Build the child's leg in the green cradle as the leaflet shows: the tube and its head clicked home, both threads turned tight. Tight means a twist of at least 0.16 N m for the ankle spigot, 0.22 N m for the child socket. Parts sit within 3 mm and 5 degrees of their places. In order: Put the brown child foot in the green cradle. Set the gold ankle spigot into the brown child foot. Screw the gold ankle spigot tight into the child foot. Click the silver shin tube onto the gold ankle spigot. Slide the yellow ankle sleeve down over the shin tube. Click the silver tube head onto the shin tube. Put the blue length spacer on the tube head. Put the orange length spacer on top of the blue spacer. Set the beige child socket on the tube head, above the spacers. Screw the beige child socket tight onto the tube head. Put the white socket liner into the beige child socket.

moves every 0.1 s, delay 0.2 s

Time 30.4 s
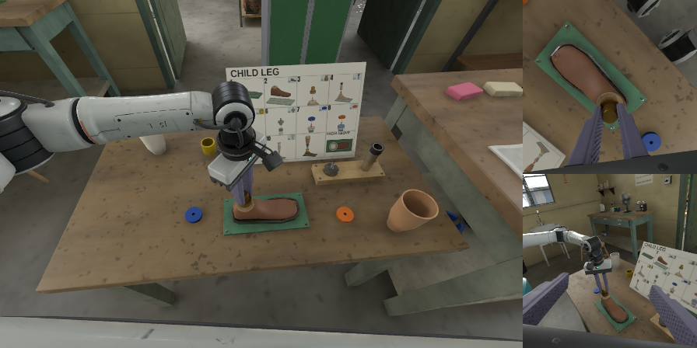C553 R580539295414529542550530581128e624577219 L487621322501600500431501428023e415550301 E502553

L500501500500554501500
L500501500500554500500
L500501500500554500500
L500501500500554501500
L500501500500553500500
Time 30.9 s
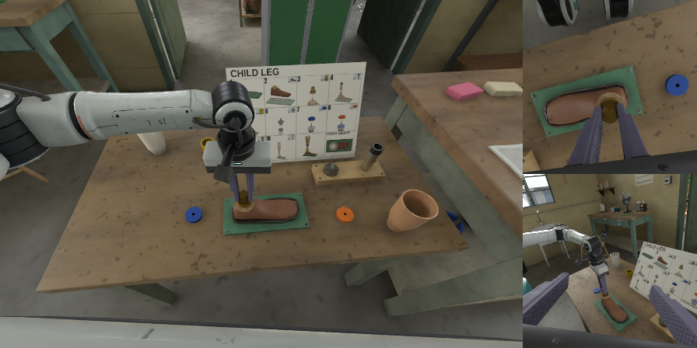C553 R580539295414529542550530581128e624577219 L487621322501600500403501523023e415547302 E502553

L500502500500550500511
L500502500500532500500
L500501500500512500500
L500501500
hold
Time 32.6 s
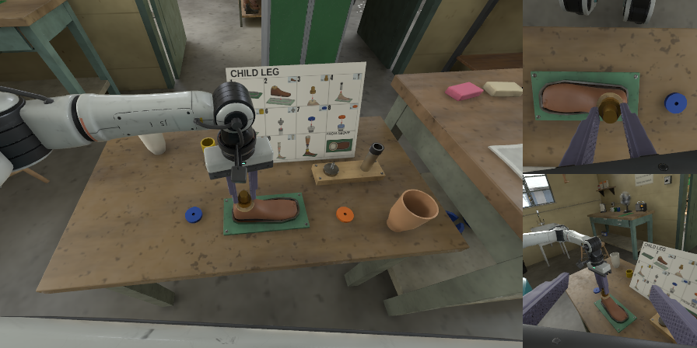C553 R580539295414529542550530581128e624577219 L487621321500600500416500446034e415549302 E502553

L500500500500446500500
L500500500500445500500
L500500500500445500500
L500500500500446500500
L500500500501446500500
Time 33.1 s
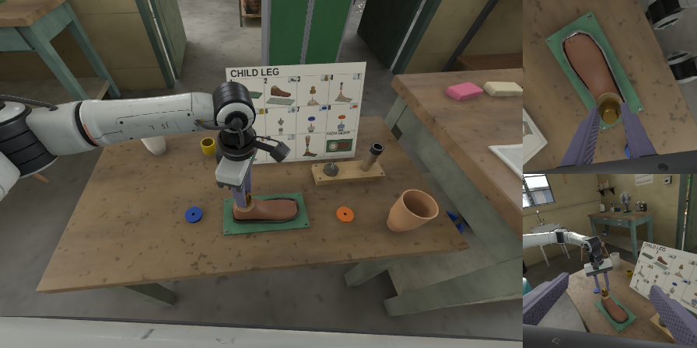C553 R580539295414529542550530581128e624577219 L487621321500600500504500400034e415552301 E502553

L500500500501446500500
L500500500500446500500e500504499
L500500500500446500500
L500500500500446500500
L500500500500446500500
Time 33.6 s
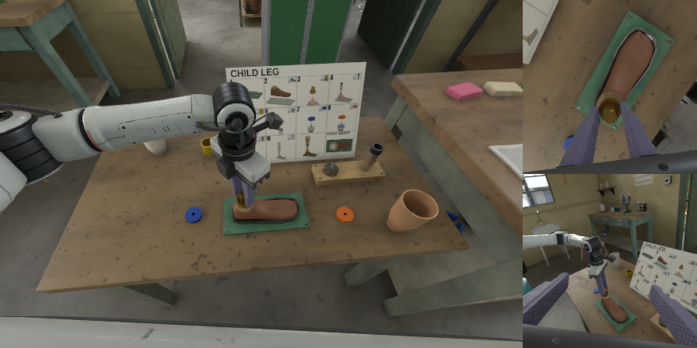C553 R580539295414529542550530581128e624577219 L487621321500600500583500444034e415555300 E502553

L500500500500445500500
L500499500500445500500
L500500500500446500500
L500500500500446500500
L500500500500450500480
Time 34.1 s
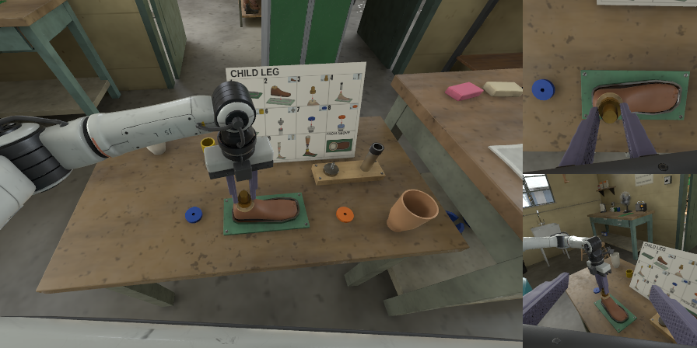C553 R580539295414529542550530581128e624577219 L487621322500600500585500553034e416560299 E502553

L501500500500470500500
hold
L500500500500501500500
L500500500500507500500
L500500500500526500500
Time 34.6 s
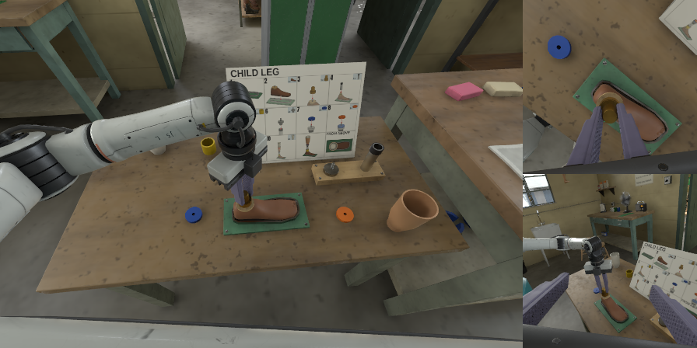C553 R580539295414529542550530581128e624577219 L487621321500600500561500579023e416562298 E502553

L500500500500545500500
L500500500500553500500
L500500500500554500500
L500500500500554500500
L500500500500554500500
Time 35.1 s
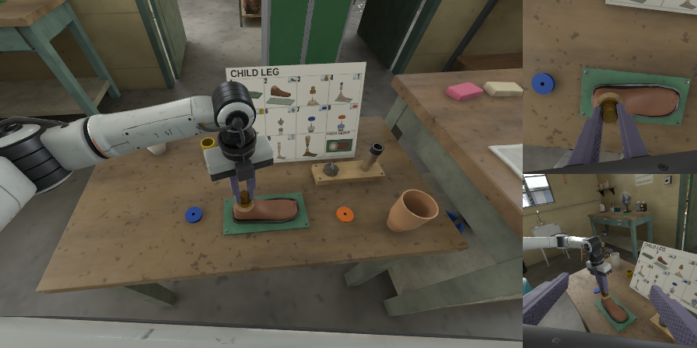C553 R580539295414529542550530581128e624577219 L487621321500600500599500513023e416558300 E502553

L500500500500554500500
L500500500500554500500
L500500500500554500500
L500500500500555500500
L500500500500555500500
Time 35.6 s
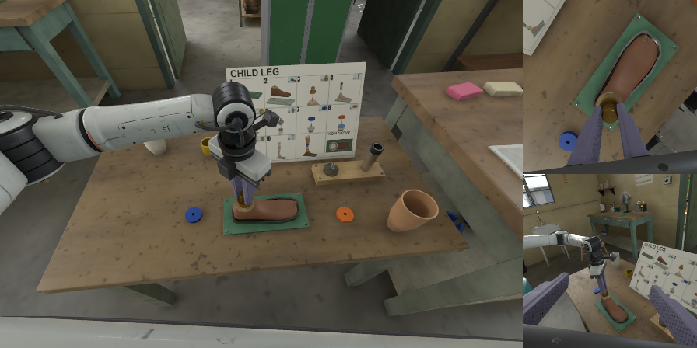C553 R580539295414529542550530581128e624577219 L487621321500600500562500421023e415554301 E502553

L500500500500554500500
L500500500500554500500
L500500500500555500500
L500500500500555500500
L500500500500554500500
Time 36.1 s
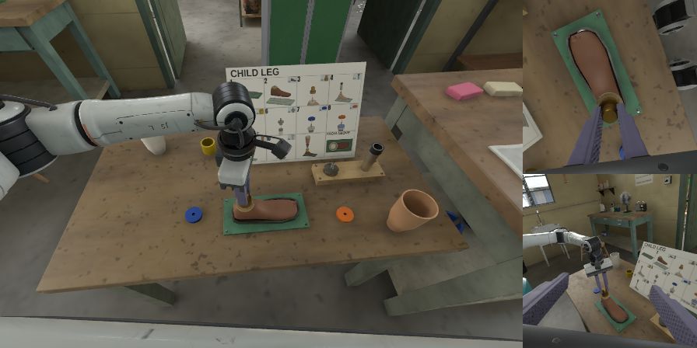C553 R580539295414529542550530581128e624577219 L487621321500600500463500407023e415551301 E502553

L500500500500554500500
L500500500500554500500
L500500500500554500500
L500500500500555500500
L500500500500555500500
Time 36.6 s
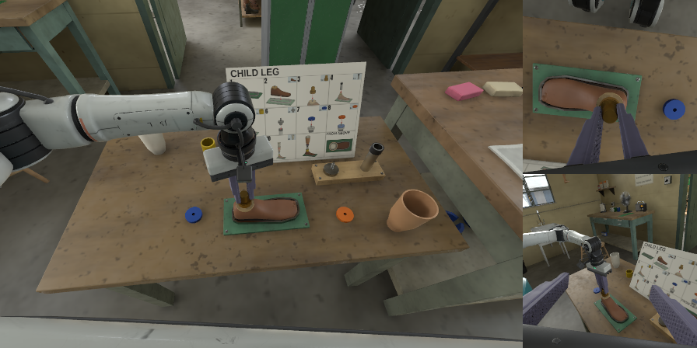C553 R580539295414529542550530581128e624577219 L487621322500600500400500496023e415548302 E502553

L500500500500554500500
L500500500500554500500
L500500500500551500511
L500500500500532500500
L500500500500512500500
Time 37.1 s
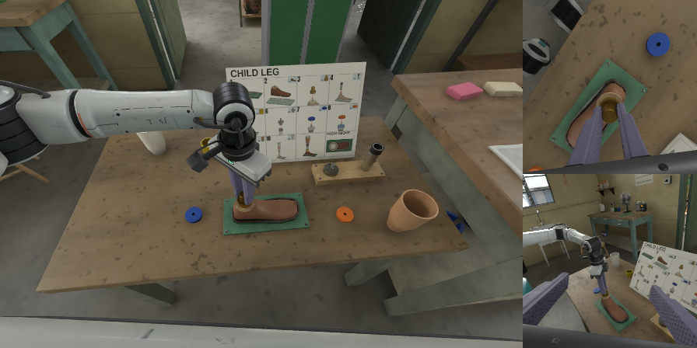C553 R580539295414529542550530581128e624577219 L487621321500600500441500581024e415546302 E502553

hold
hold
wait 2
L500500500500477500500
L500500500500454500500
L500500500500447500500
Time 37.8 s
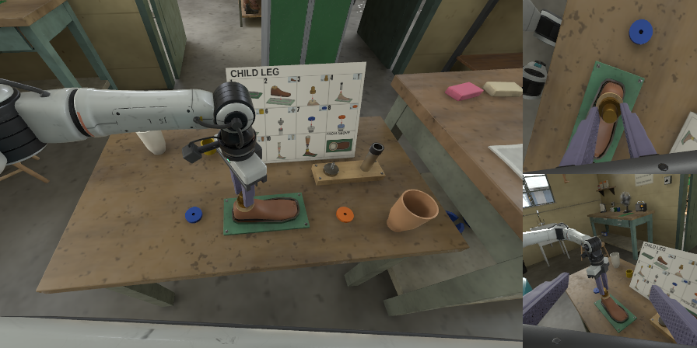C553 R580539295414529542550530581128e624577219 L488621321500600500434500575034e415546302 E502553

L500500500500446500500
L500500500500446500500
L500500500500446500500
L500500500500446500500
L500500500500447500500
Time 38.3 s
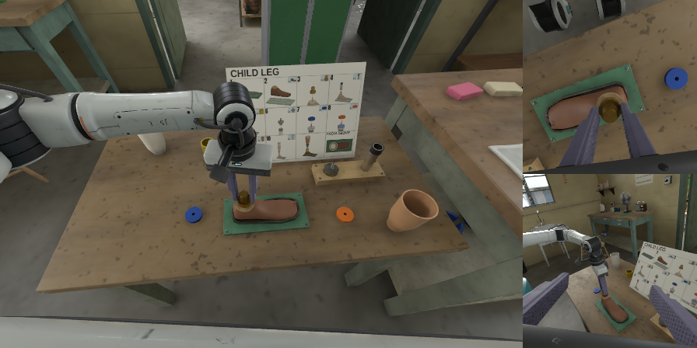C553 R580539295414529542550530581128e624577219 L487621321500600500400500492034e415549302 E502553

L500500500500447500500e500500500
L500500500500446500500
L500500500500446500500
L500501500500447500500
L500500500501447500500
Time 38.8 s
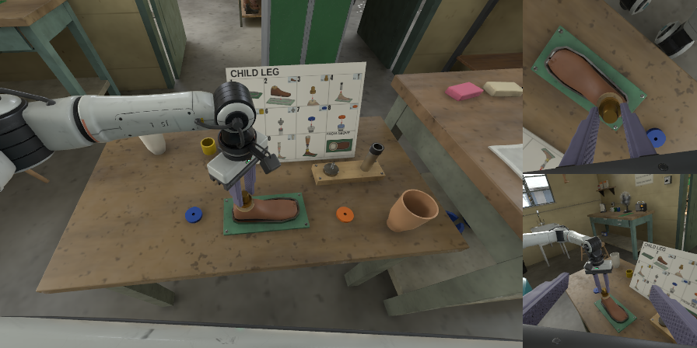C553 R580539295414529542550530581128e624577219 L487621321500600500466500406034e415550301 E502553

L500500500501446500500
L500500500500446500500
L500500500500446500500
L500500500500446500500
L500500500500447500500
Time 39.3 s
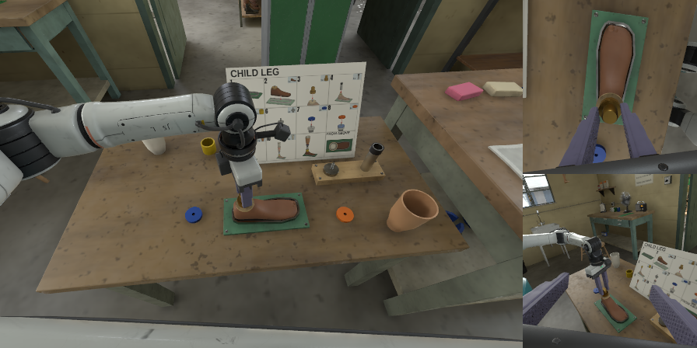C553 R580539295414529542550530581128e624577219 L487621322499600500563500423034e416554301 E502553

L500500500501447500500
L500500500501446500500
L500500500500446500500
L500500500500447500500
L500500500500447500500
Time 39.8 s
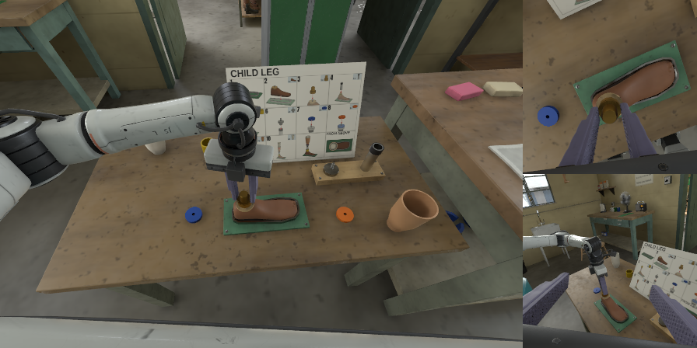C553 R580539295414529542550530581128e624577219 L487621321500600500600500504034e416558300 E502553

L500500500500446500500
L500500500500446500500
L500500499500450500480
L500500500500470500500
hold
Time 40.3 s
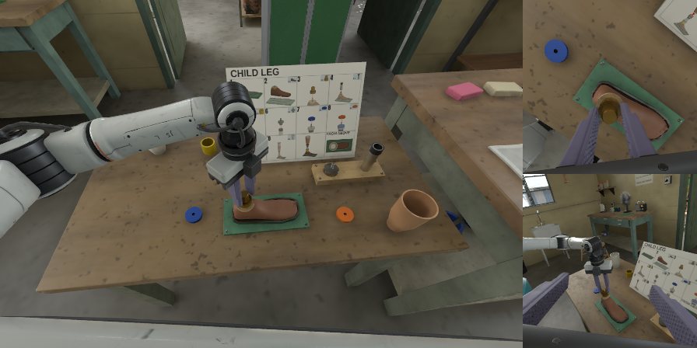C553 R580539295414529542550530581128e624577219 L487621321500600500540500592034e416563298 E502553

L500500500500501500500
L500500500500507500500
L500500500500525500500
L500500500500544500500
L500500500500552500500
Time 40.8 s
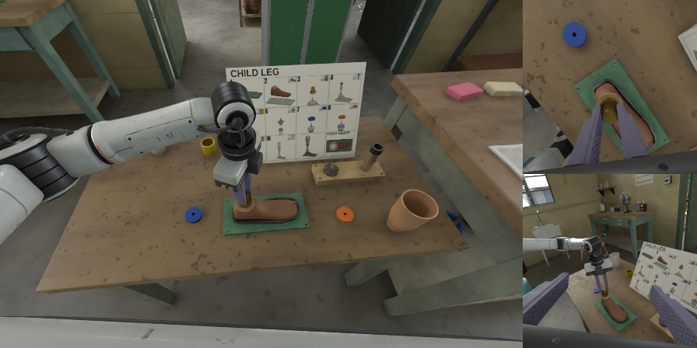C553 R580539295414529542550530581128e624577219 L487621321500600499542500591023e416562298 E502553

L500500500500553500500
L500500500500553500500
L500500500500553500500
L500500500500553500500
L500500500500553500500
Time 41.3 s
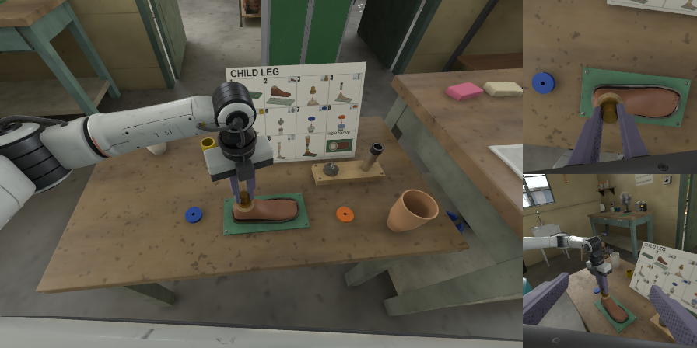C553 R580539295414529542550530581128e624577219 L487621321500600500600500505023e416558300 E502553

L500500500500553500500
L500500500500553500500
L500500500500554500500
L500500500500554500500
L500500500500553500500
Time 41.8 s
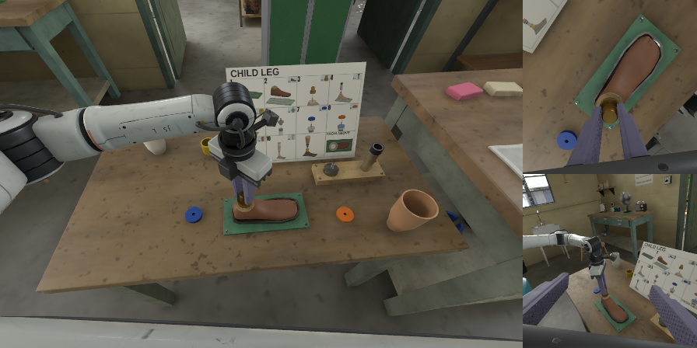C553 R580539295414529542550530581128e624577219 L487621321500600500556500417023e415554301 E502553

L500500500500553500500
L500500500500553500500
L500500500500553500500
L500500500500553500500
L500500500500553500500
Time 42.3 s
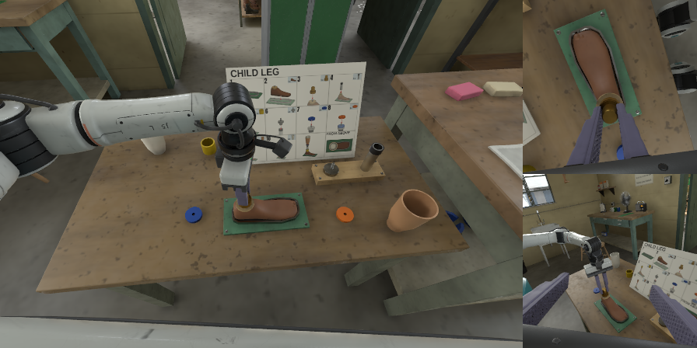C553 R580539295414529542550530581128e624577219 L487621321500600500468500405023e415550301 E502553

L500500500500553500500
L500500500500553500500
L500500500500553500500
L500500500500553500500
L500500500500553500500
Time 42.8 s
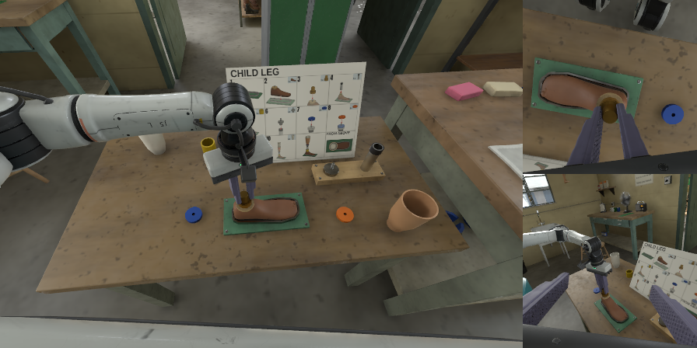C553 R580539295414529542550530581128e624577219 L487621321500600500403500477023e415548302 E502553

L500500500500553500500
L500500500500554500500
L500500500500550500511
L500500500500531500500
L500500500500511500500
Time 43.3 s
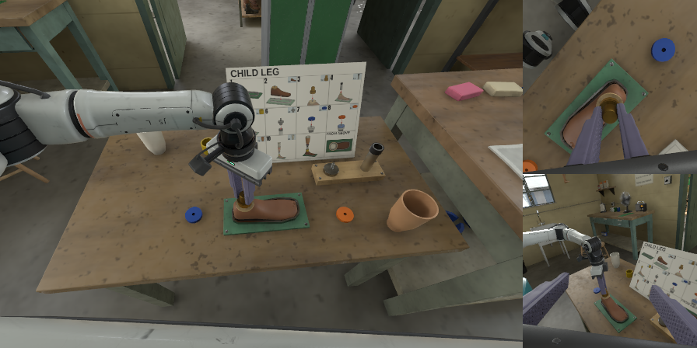C553 R580539295414529542550530581128e624577219 L487622321500600500436500577023e415546302 E502553

hold
L500500500500500500500
hold
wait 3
L500500500500477500500
L500500500500455500500
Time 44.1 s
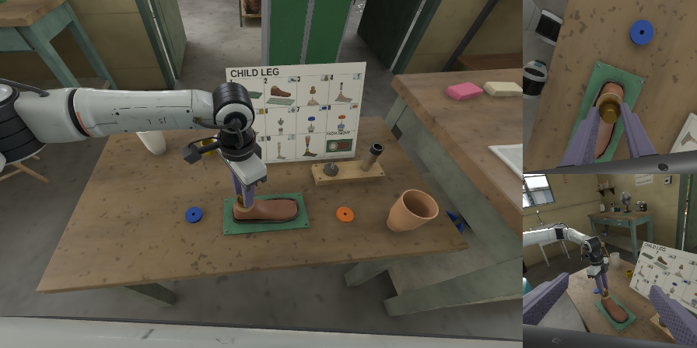C553 R580539295414529542550530581128e624577219 L487622321500600500444500583034e415546302 E502553

L500500500500448500500
L500500500500446500500
L500500500500446500500
L500500500500447500500
L500501500500447500500
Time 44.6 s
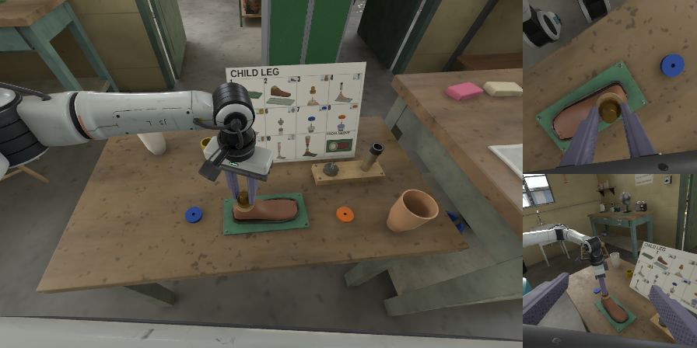C553 R580539295414529542550530581128e624577219 L487621321500600500401500512034e415548302 E502553

L500500500500446500500
L500500500500446500500
L500500500500446500500e501502500
L500500500500447500500
L500500500500447500500
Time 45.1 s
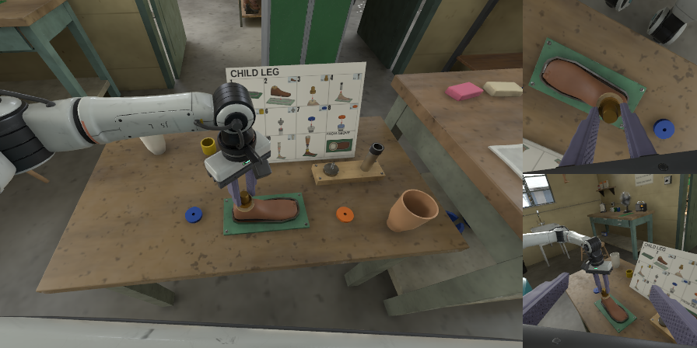C553 R580539295414529542550530581128e624577219 L487622321500600500439500421034e415550301 E502553

L500500500500446500500
L500500501501446500500
L500500500501447500500
L500500499500447500500
L500500500500446500500
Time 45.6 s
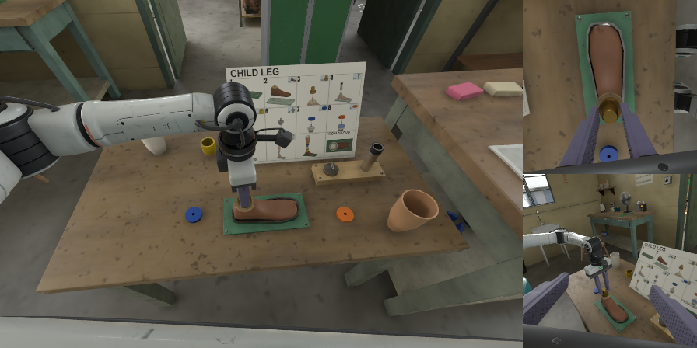C553 R580539295414529542550530581128e624577219 L487622322500600500536501407034e415553301 E502553

L500500501500446500500
L500500500500447500500
L500500500500447500500
L500500500501446500500
L500500500501446500500
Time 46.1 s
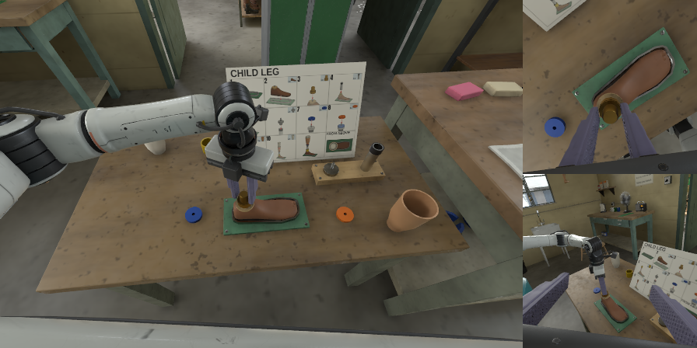C553 R580539295414529542550530581128e624577219 L487621321500600499599500483034e416557300 E502553

L500501499500447500500
L500500500500447500500
L500500500500446500500
L501500500500450500480
L500500500500470500500
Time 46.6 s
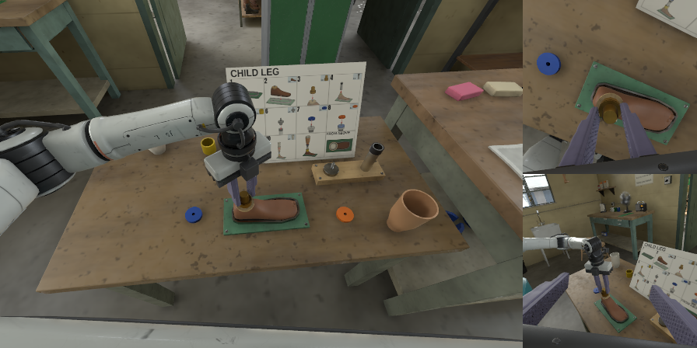C553 R580539295414529542550530581128e624577219 L487621321500600500565500576034e416562298 E502553

L500500500
L500500500500501500500
L500500500500508500500
L500500500500526500500
L500500500500544500500
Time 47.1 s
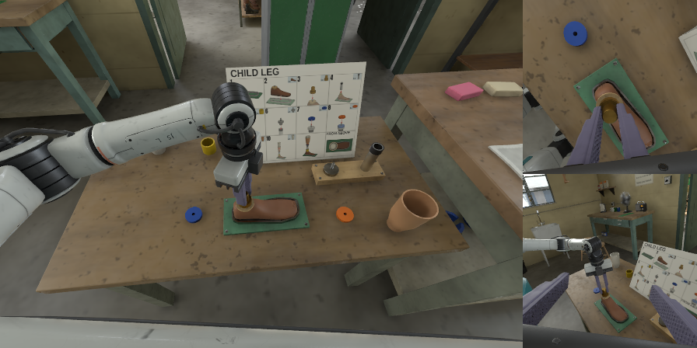C553 R580539295414529542550530581128e624577219 L487621321500600500538500593023e416563298 E502553

L500500500500551500500
L500500500500552500500
L500500500500553500500
L500500500500554501500
L500500500500553501500
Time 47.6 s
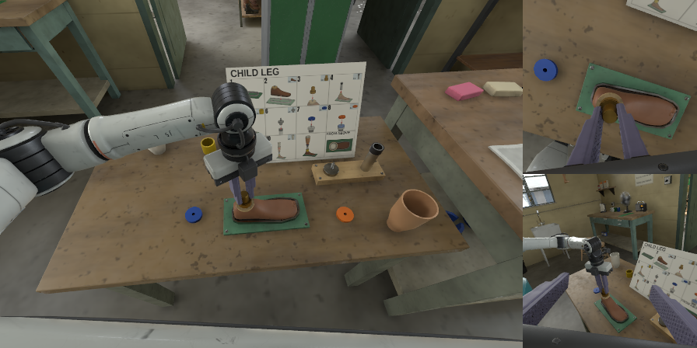C553 R580539295414529542550530581128e624577219 L487621321500600500594500535023e416559299 E502553

L500500500500553500500
L500500500500553500500
L500500500500553501500
L500500500500553500500
L500500500500553500500
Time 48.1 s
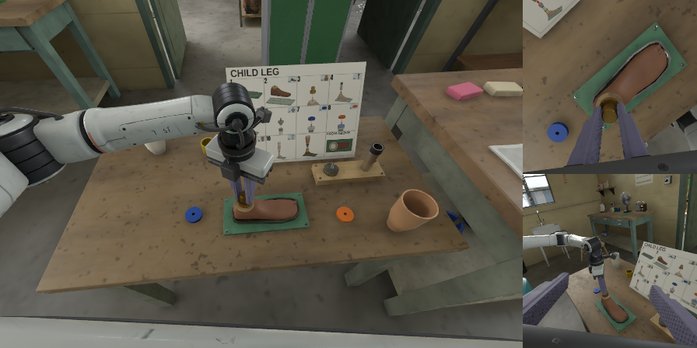C553 R580539295414529542550530581128e624577219 L487622321500600500578500438023e415555300 E502553

L500500500500553500500
L500500500500554500500
L500500500500554500500
L500500500500553500500
L500500500500553500500
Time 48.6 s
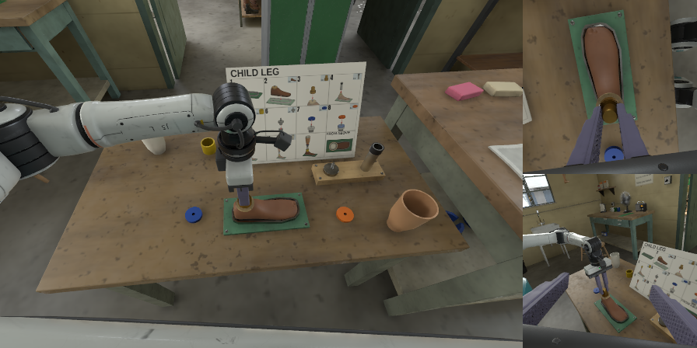C553 R580539295414529542550530581128e624577219 L487622321500600500487500401023e415551301 E502553

L500500500500553500500
L500500500500553500500
L500500500500553500500
L500500500500553500500
L500500500500553500500
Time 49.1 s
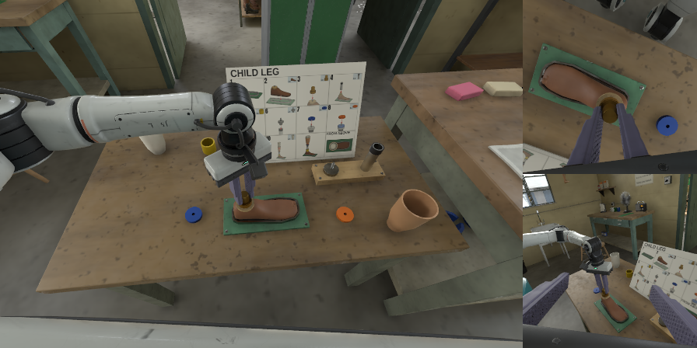C553 R580539295414529542550530581128e624577219 L487622321500600500405500468023e415549302 E502553

L500500500500553500500
L500500500500553500500
L500500500500553500500
L500500500500550500511
L500500500500532500500
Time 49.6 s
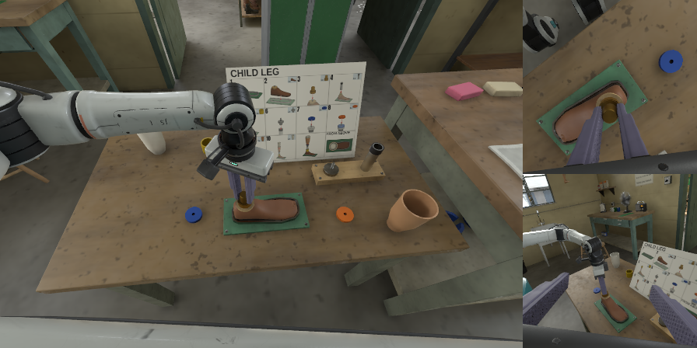C553 R580539295414529542550530581128e624577219 L488622321500600500423500564023e415546302 E502553

L499500500500512500500
hold
L500500500
hold
hold
